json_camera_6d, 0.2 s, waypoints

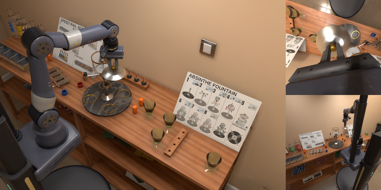R -150 -141 1436, 1 71 70, -100 -3 5, 21. Base. Camera 1290, 0 -71 -71
{"arm": {"position": [-0.150, -0.141, 1.436], "rotation": [-0.059, 0.703, -0.709, -0.998, -0.034, 0.049], "gripper": 0.021}, "base": [0.000, 0.000, 0.000]}

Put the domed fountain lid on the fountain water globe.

{"arm": {"position": [-0.176, -0.193, 1.448], "rotation": [0.143, 0.696, -0.703, -0.990, 0.106, -0.096], "gripper": 0.000}, "base": [0.000, 0.000, 0.000]}
